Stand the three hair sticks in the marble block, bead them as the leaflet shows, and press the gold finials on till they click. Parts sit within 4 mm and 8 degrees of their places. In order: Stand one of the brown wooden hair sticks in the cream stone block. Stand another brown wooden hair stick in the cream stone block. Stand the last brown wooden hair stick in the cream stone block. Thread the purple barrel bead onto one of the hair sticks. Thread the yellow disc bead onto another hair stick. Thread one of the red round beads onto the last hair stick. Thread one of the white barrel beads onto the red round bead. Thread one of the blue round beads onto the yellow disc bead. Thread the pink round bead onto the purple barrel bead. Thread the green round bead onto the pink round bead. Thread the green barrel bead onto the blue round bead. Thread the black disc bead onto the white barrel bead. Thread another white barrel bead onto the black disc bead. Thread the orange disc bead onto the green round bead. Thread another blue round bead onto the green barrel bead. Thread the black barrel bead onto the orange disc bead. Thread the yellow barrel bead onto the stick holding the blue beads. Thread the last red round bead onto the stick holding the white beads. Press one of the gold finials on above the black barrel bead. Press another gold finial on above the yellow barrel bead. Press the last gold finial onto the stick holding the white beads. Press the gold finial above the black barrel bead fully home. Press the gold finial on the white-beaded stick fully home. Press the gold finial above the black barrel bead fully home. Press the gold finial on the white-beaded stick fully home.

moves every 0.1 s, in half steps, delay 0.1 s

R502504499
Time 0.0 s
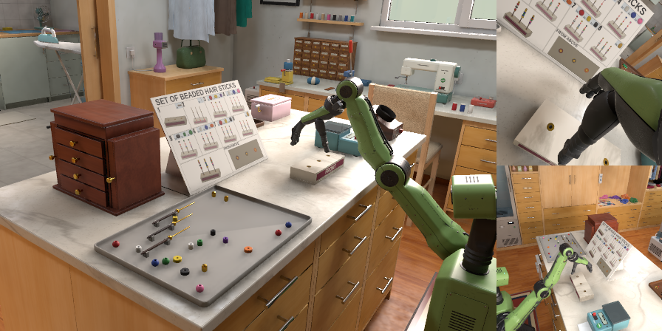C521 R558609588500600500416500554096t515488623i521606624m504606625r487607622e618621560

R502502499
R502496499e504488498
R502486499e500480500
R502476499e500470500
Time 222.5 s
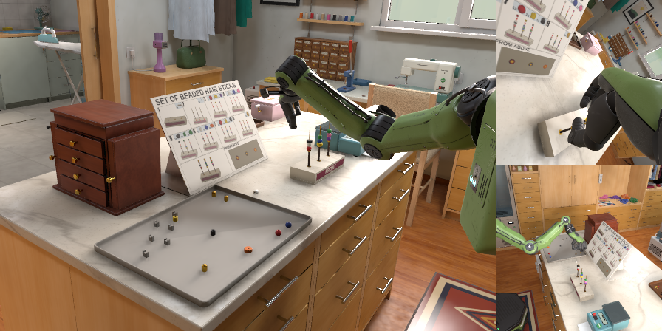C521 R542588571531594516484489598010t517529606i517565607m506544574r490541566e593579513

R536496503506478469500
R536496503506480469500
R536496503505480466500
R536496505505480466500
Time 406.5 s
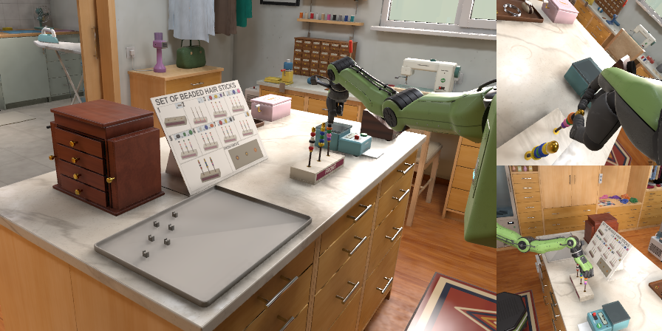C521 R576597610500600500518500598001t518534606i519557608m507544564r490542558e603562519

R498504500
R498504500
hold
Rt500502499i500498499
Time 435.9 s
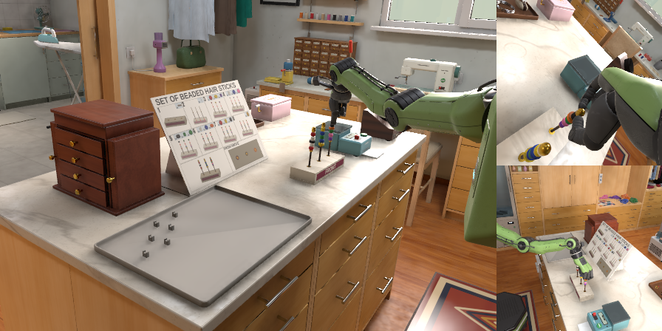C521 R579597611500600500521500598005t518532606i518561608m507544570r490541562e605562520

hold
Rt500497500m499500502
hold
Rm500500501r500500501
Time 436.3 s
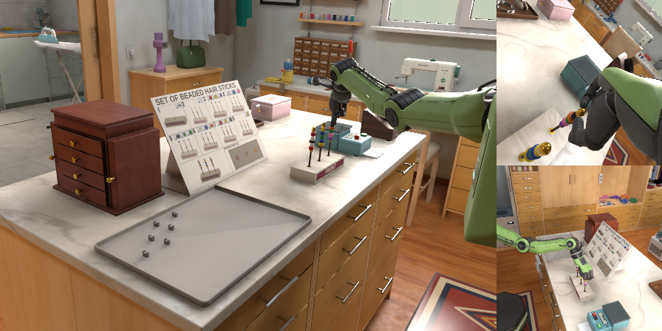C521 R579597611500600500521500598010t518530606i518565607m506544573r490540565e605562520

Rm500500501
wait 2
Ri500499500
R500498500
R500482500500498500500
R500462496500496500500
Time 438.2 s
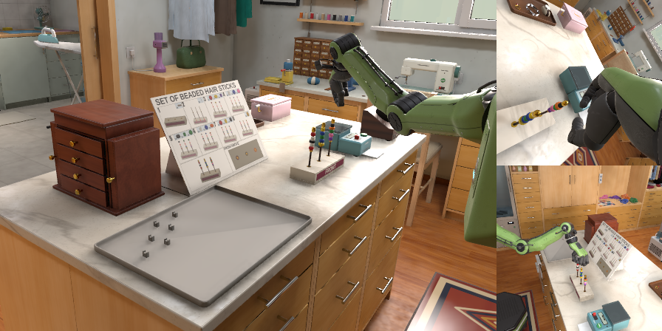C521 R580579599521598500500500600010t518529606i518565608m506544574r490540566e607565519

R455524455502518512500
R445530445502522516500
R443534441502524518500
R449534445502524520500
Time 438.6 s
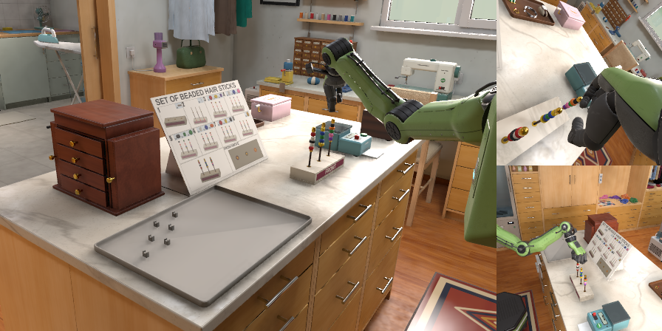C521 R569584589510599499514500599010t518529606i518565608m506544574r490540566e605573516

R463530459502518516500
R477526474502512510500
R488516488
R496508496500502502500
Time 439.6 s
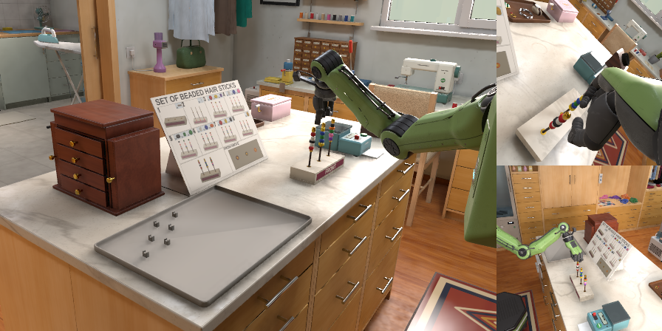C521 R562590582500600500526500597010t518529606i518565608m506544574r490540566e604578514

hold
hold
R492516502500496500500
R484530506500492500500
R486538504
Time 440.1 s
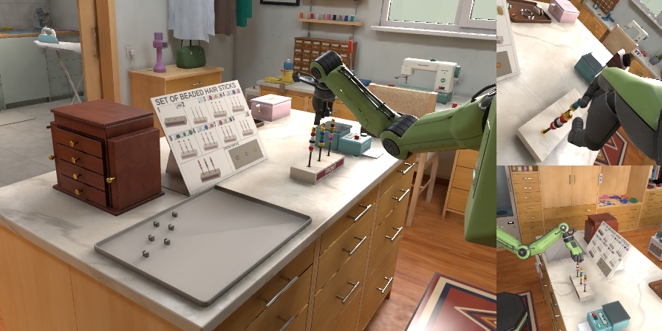C521 R560592582500600500523500597010t518529606i518565608m506544574r490540566e603579513

R492534502
R498522500
hold
hold
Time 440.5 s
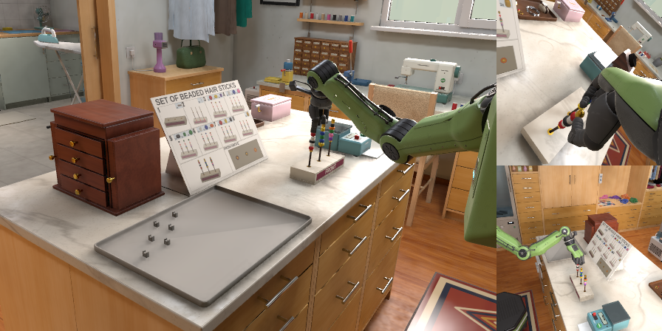C521 R559597583500600500522500597010t518529606i518565608m506544574r490540566e603581512

R500502498500500500500
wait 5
Rt500505500i501495500
hold
Ri501495500
Ri500495500
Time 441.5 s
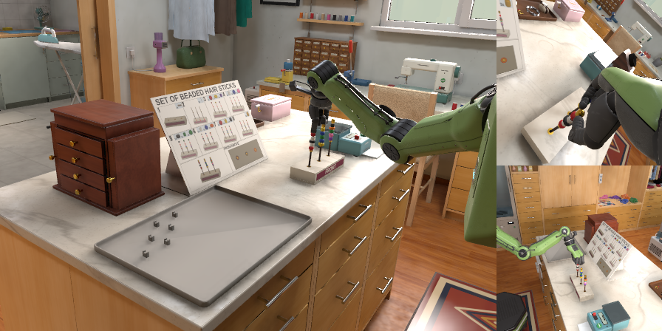C521 R559597582500600500522500597004t518533606i518560608m506544574r490540566e603581512

Rt500501500i500495500
Rt500498499i500499499
Rt500501498i500498498m500500498r500501498
Rt500502498m500500497r500500497
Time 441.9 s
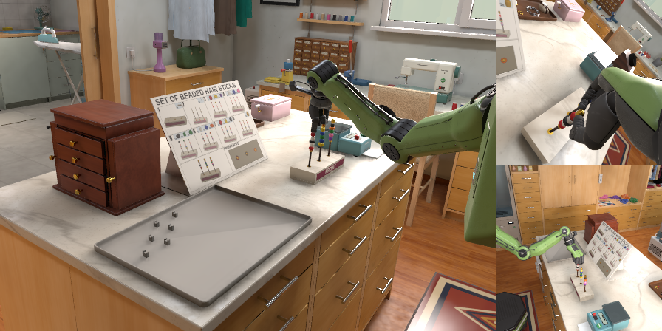C521 R559597582500600500522500597003t518532606i518558608m506544574r490540566e603581512

Rt500504499i500497499m500500497r500500497
Rm500500497r500500497
Rm500500497r500500497
Rt501504499i501496499m500500497r500500497
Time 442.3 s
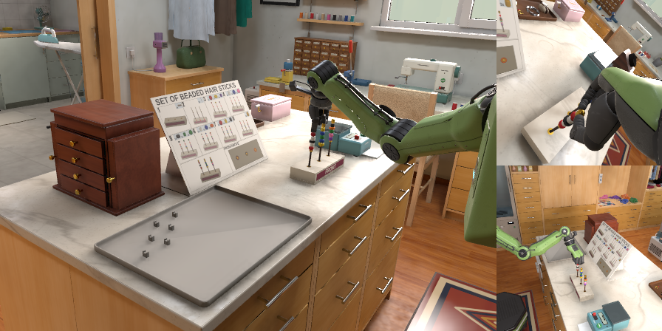C521 R559597582500600500522500597002t517534606i518557607m506544570r490540562e603581512

Rm500500497r500500497
Rm500500497
R496504498500498500500
R490504498500496500500t500504498m500501498r500501499
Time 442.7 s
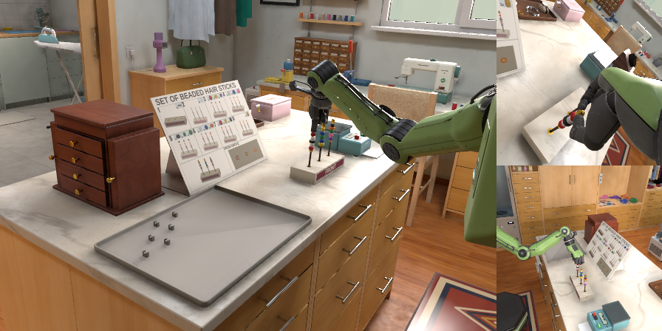C521 R559597582500600500522500597001t518534606i519557608m506544566r490540559e603581512

R486504496500494500500
R486504496500494500500
R488504498500494500500m500500499r499501499
R490504498
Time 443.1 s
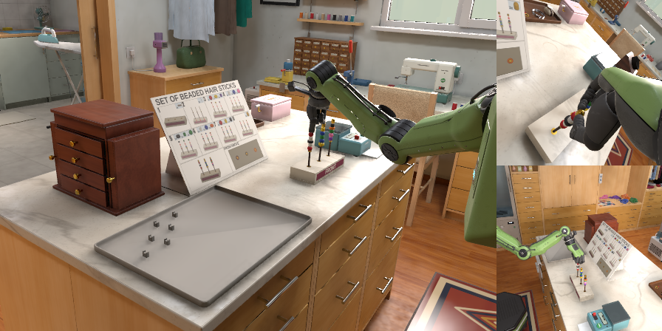C521 R557597582500600500518500598002t518534606i519557608m506545565r490541558e602581512

R494504500500498500500
R498504500
hold
hold
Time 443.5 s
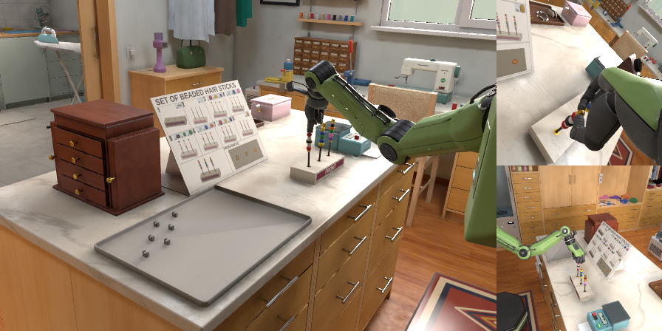C521 R556597582500600500517500599002t517534606i519557608m506545564r489542557e601581512

Rt500502499i500498499
Rt500500501i500499500
Rt500498500i500501500
Rt500496501i500503500
Rt500496501i500504500
Rt500496500i499506500m500499502r500499502
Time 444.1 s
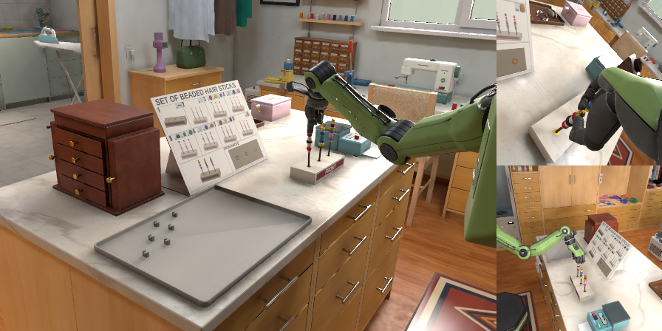C521 R556597582500600500517500599007t517530607i519560608m506545564r489542557e601581512

Rt500499499m500499505r500499505
Rm500499507r501498506
R502500500m500500506r501499505
R506502500500502500500m500500505r500500504
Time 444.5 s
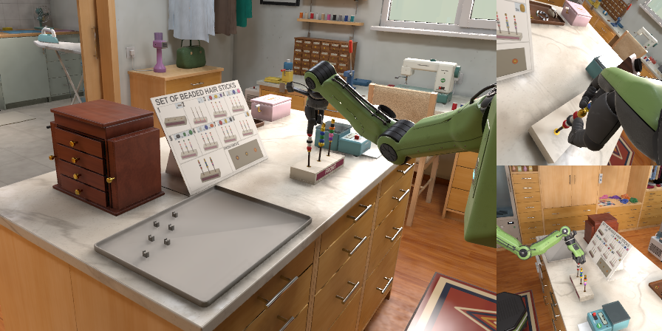C521 R556597582500600500517500599010t517529606i518564608m506543571r490540563e601581512

R506502500
hold
Rr500500501
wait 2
Rt500505500i500495500
hold
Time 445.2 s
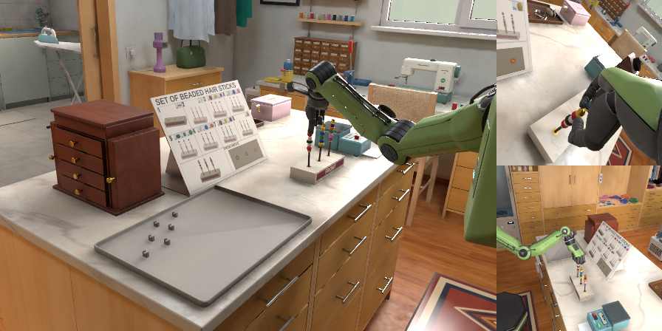C521 R556597582500600500518500598010t517529606i518564608m506543574r490540566e602581512

Ri500495500
Rt500502500i501495500
Ri501495500
Rt500498499i500499499
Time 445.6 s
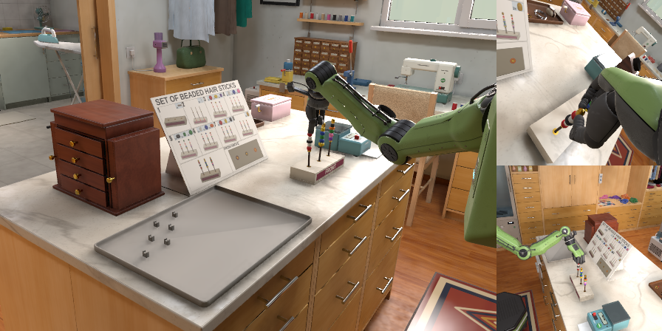C521 R556597582500600500518500598002t517534607i518559609m506543574r490540566e602581512

Rt500501498i500498497m500500498r500500498
Rt501502498m500500497r500500497
R502502500500502500500t501504499i501497499m500500497
R506502500m500500497r500500497
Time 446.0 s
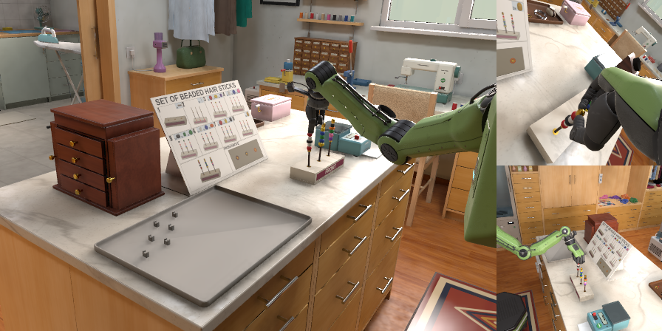C521 R556597582500600500518500598002t518534605i518558607m506543572r490541564e602581512

R508502500500504500500i500496499m500500497r500500497
R508502500500504500500t500503499i500496499m500500497
R508502500m500500497r500501497
R504504500500502500500m500500497
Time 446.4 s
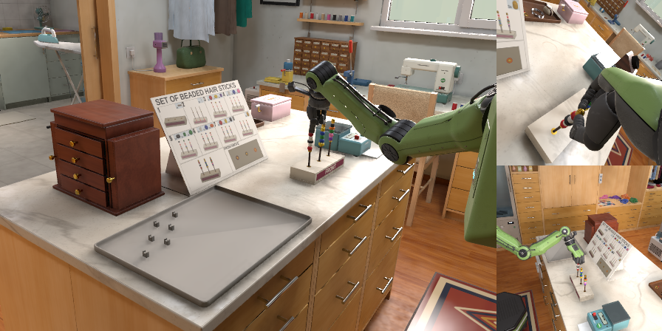C521 R558597582500600500520500598001t518534606i518557608m506543568r490541561e603581512

hold
Rm500501498r500501498
hold
R504502500
R506502500500502500500
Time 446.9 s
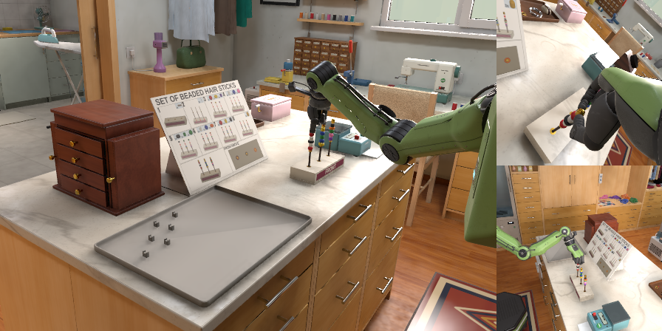C521 R558597582500600500521500598002t518534606i518557608m506544565r490542557e603581512

R508504500500504500500
hold
hold
hold
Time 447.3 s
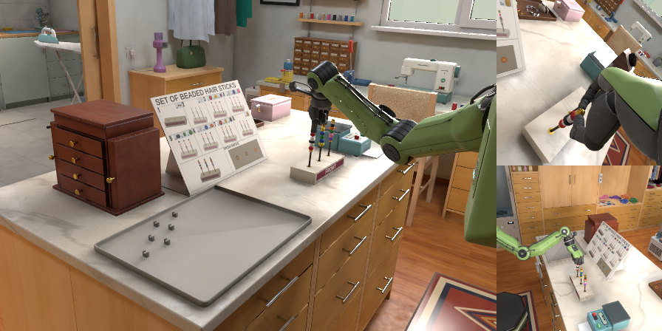C521 R559597582500600500523500597002t518534606i518557608m506544564r490542557e603581512

Rt500502499i500498499
Rt500500501i500499500
Rt500498500i500502500
Rt500497501i500502500
Rt500498500
R500502500
Rt500502500i500502500m500499504r500499504
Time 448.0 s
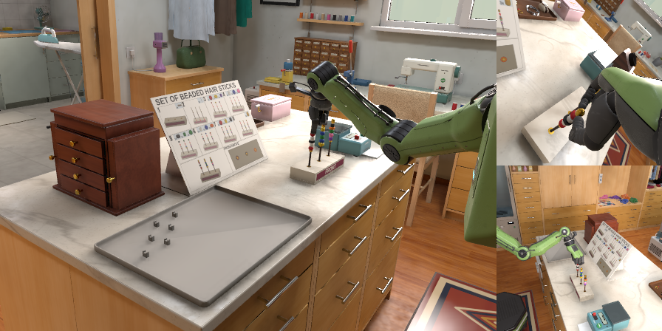C521 R559597582500600500523500597006t518531607i518559608m506544564r490542557e603581512

Rm500500506r500499505
R500500500m500499507r500498506
Rm500500505r500499505
Rm500500504
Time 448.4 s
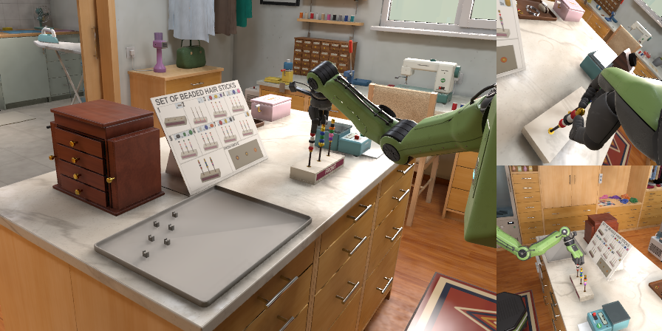C521 R559597582500600500523500597004t518533607i518561608m506543572r490540564e603581512

hold
Rr500500501
hold
Rt500496500i499503500
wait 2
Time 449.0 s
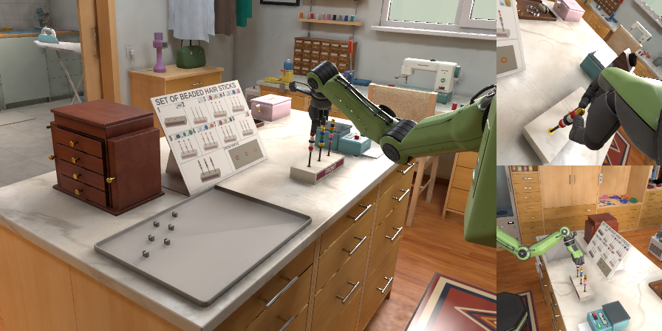C521 R559597582500600500523500597008t518530607i518563608m507544574r490540566e603581512

hold
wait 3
R500498500
R500484500500498500500
R502468500
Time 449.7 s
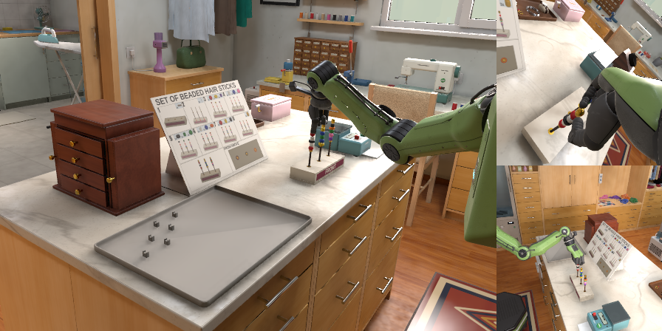C521 R559596582500600500522500598010t518529607i518564608m507544574r490540566e603580513

R514456502500496496500
R532454505498494490500
R556456511496496486500
R574462514496498482500
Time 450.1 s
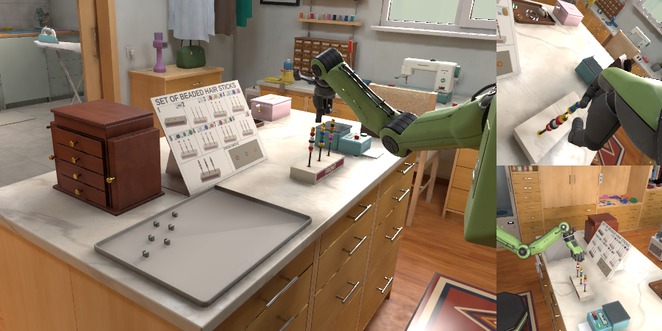C521 R565586584506600499519500598010t518529607i518564608m507544574r490540566e604575515

R578468514496498480500
R572472511496498482500
R556480507496500486500
R538488505498500492500
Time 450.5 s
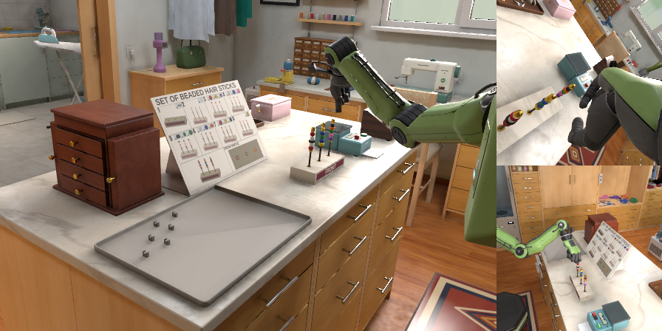C521 R580580587518598497518500598010t518529607i518564608m507544574r490540566e611571518

R520496500498500496500
hold
hold
hold
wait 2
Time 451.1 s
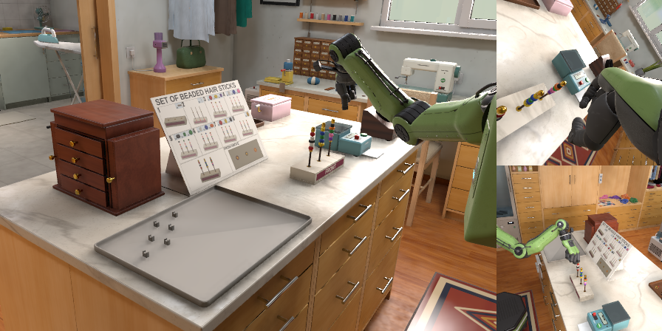C521 R582579587520598496518500598010t518529607i518564608m507544574r490540566e612570519

R502504500
hold
R502504498500500500500
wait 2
R500494498500498500500t500496500i500504500
R500486498500496500500t499489501i499512499
R502482498500496500500t498487502i498514501
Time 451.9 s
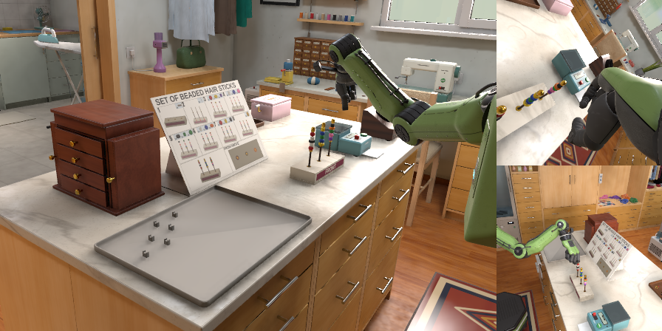C521 R582578587521598496518500598013t518527607i517566608m507544574r490540566e611570519

R502484498500496500500t498489501
R502484500500496500500
R500484500500494500500
R500486498
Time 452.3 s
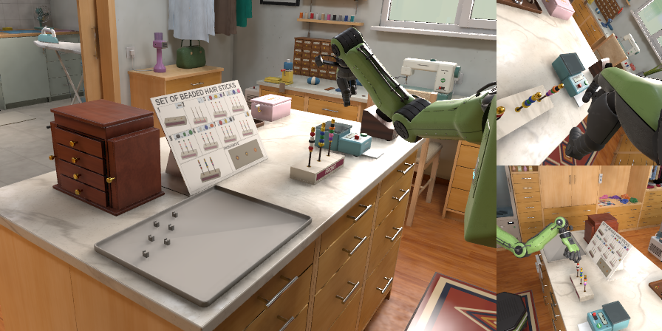C521 R582574587521598497514500599032t516514608i516579609m507544574r490540566e611568519

R500488498500496500500
R502494498
hold
hold
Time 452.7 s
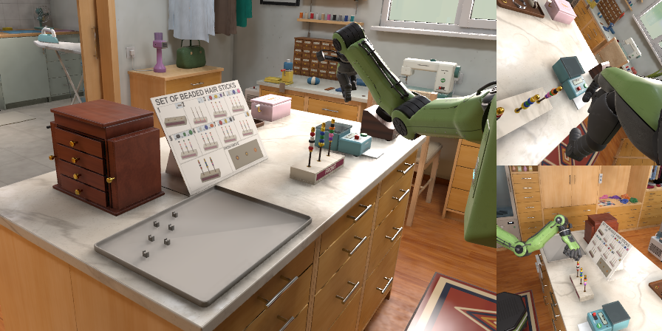C521 R582571587521598497512500599032t515514608i516579609m507544574r490540566e611567520

hold
hold
hold
hold
